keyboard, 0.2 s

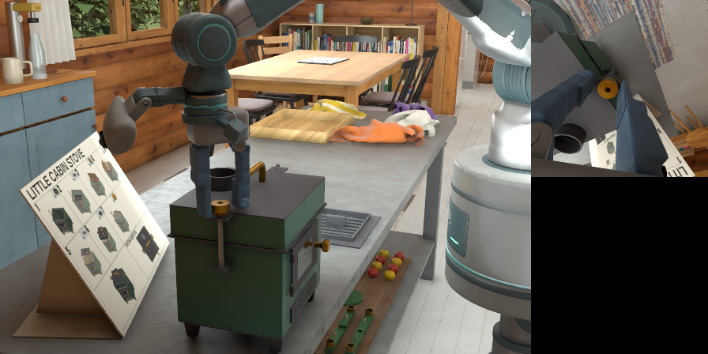R -86 334 950, 0 100 0, -92 0 -39, 41. Base. Camera 590, 0 29 96, 100 0 0

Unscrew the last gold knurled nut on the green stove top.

> a1 w8 e25
